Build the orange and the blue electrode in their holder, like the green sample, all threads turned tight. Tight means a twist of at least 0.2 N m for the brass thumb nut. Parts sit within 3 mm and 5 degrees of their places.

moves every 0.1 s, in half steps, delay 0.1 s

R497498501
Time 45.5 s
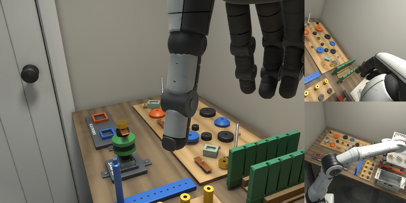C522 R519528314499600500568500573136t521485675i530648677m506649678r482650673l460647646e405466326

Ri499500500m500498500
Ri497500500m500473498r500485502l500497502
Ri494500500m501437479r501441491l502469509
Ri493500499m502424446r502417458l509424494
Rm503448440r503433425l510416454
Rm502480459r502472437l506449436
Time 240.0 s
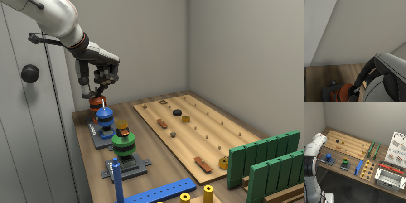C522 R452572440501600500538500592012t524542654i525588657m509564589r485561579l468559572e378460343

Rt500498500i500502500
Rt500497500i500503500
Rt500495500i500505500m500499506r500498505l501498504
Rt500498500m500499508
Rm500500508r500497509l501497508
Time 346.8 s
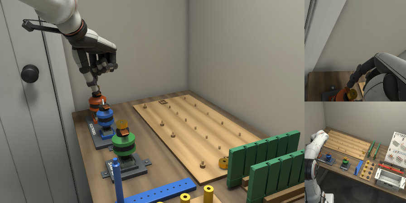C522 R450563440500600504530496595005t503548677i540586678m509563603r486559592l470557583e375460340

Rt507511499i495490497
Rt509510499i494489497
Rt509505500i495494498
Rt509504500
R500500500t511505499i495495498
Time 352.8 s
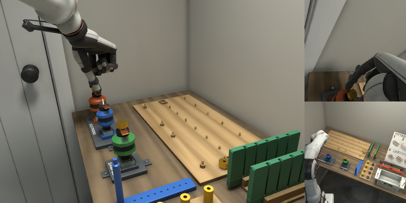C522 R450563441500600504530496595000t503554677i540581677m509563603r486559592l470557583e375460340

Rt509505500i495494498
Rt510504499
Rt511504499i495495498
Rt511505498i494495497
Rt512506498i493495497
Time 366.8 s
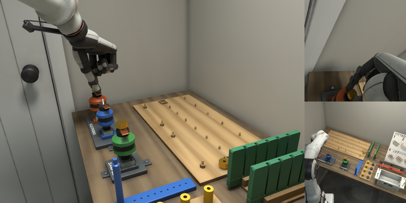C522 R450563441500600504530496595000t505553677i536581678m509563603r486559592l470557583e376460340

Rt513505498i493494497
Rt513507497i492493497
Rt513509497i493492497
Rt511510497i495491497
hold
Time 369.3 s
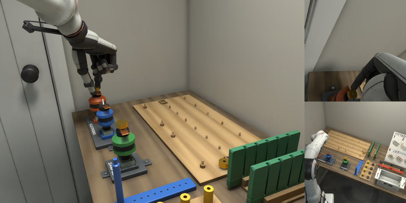C522 R450564441500600504530496595008t518546677i524587678m509563603r486559592l470557583e376460340

Rt502497499i499504500
Rt501496500i499505500
Rt497497500i503503500
Rt488500500i510500500
Rt482506500i515495500
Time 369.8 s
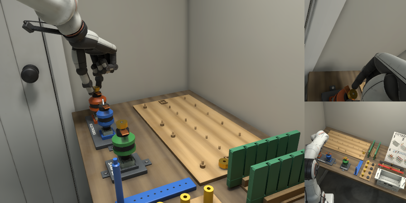C522 R450564441500600504530496595015t519541676i524592678m509563603r486559592l470557583e376460340

Rt483510500i515491500
Rt492510500i508491500
Rt502510500i500491499
Rt509511499i495489497
Rt509510499i494490497
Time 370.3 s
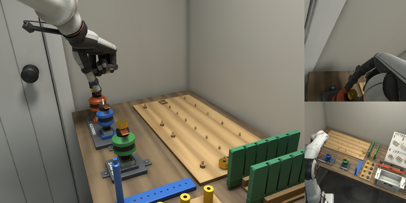C522 R450564441500600504530496595000t503554677i539580677m509563603r486559592l470557583e376460340

Rt509505499i495494498
Rt509504500i495495498
Rt511504499i495495497
Rt512505498i495495497
Rt512505498i494494497
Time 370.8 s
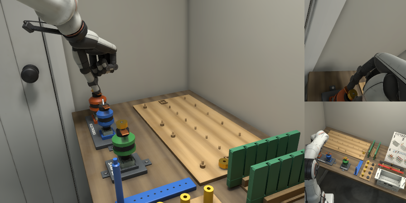C522 R450564441500600504530496595000t507551677i534582678m509563603r486559592l470557583e376460340

Rt512507498i494494497
Rt512508498i494493497
Rt511510497
Ri497491497
Rt500498499i499503500
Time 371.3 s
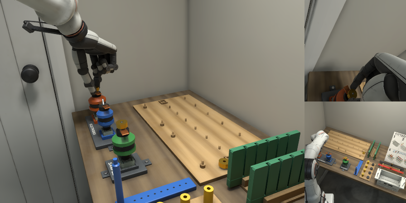C522 R450564441500600504530496595007t517546677i526587678m509563603r486559592l470557583e376460340

Rt498495499i500506500
Rt497496500i503505500
Rt492499500i507501500
Rt488505500i512495500
Rt486509500i512492500
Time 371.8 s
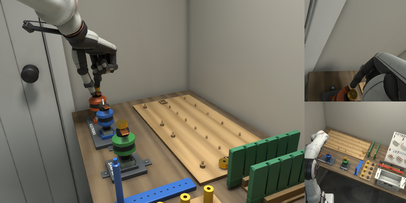C522 R450564441500600504530496595014t512542676i531592678m509563603r486559592l470557583e376460340

Rt491509500i508492500
Rt499509500i501492499
Rt507510499i496490498
Rt510510499i494489497
Rt510505500i496493498
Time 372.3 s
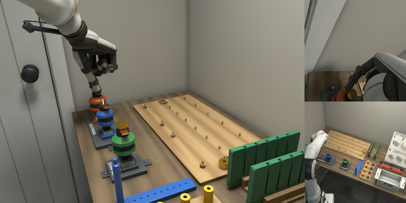C522 R450564441500600504530496595000t504555676i538580677m509563603r486559592l470557583e376460340

Ri496494498
hold
hold
Ri497494498
hold
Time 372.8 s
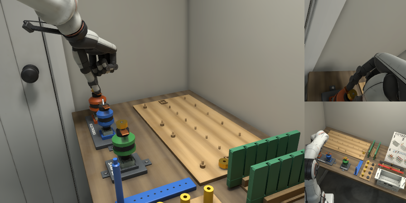C522 R450564441500600504530496595000t505553677i537580678m509563603r486559592l470557583e376460340

Rt509506499
Ri497494498
hold
Rt505509498
Rt501504499i501498498
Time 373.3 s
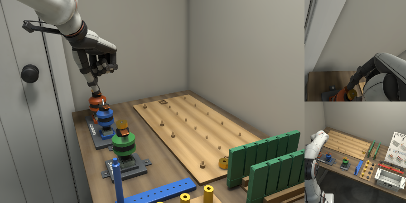C522 R450564441500600504530496595000t507551677i535582678m509563603r486559592l470557583e376460340

Rt496498500i503503500
Rt497497500i503504500
Rt502494500i498506500
Rt509493500i492507500
Rt514493500i487507500
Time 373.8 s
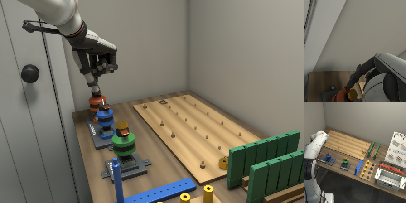C522 R450564441500600504530496595007t506547677i536587678m509563603r486559592l470557583e376460340

Rt501500500i499500500
Rt500501500i500499500m500500501
Rt506498500i495501501m500499502r500499502l500499501
Rt510496500
Rt507495500i495503500m500499501l500499501
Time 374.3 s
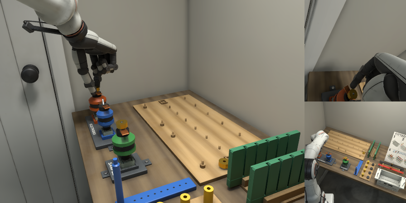C522 R450564441500600504530496595013t517543677i526592679m509563605r486558593l470556584e376460340

Rr500499501
Ri498501500
Ri498501500
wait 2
R501496498t500501500i500498500
R503480495
R509466489
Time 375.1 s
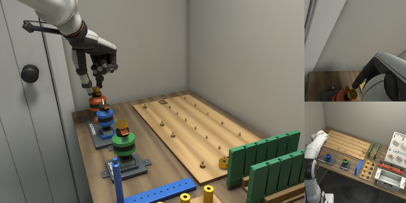C522 R450563441500600504530496595018t521539677i522594678m509562605r486557594l469556584e375460340

R527470477497510501500
R544486466493520500500
R552498460489528498500
R552506460491532496500
R552512460489534495500
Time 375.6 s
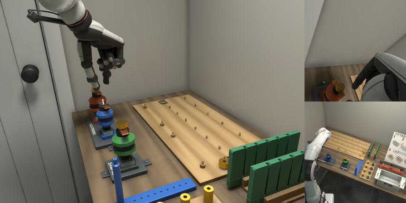C522 R459558434501600500542500591016t521540677i522593678m509562605r486557594l469556584e374460339

R553514458488534497500
R554512461488534497500
R554512461486534496500
R554512461487534494500
R553514458487534494500
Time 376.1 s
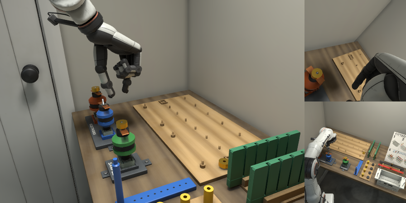C522 R473562423501599489569507572016t521540677i522593678m509562605r486557594l469556584e377460341

R553512458486534496500
R555514460486534496500
R555514460487534494500
R555514460486534496500
R552512460486534496500
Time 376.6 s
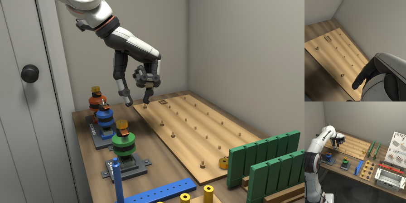C522 R488565411498598479588512545016t521540677i522593678m509562605r486557594l469556584e385461347

R555514460486536496500
R555514460486534496500
R556514458486534496500
R555514457486534496500
R555514457486534496500
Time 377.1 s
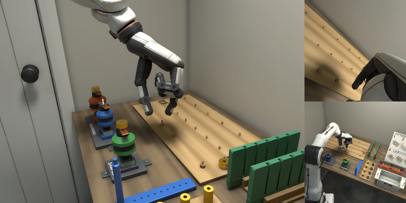C522 R503569400492595470598513513016t521540677i522593678m509562605r486557594l469556584e397464355

R555514460486534496500
R554514461489534495500
R556514458488534497500
R555514457486534496500
R553514458486534496500
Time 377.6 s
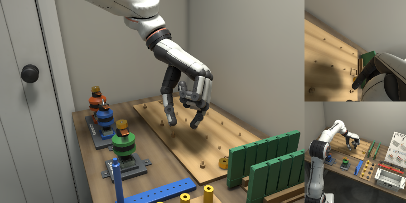C522 R518572388483592464597510479016t521540677i522593678m509562605r486557594l469556584e413472363

R555516457488534497500
R555516457488534497500
R551514459488532497500
R546512463488528497500
R538514467489522498500
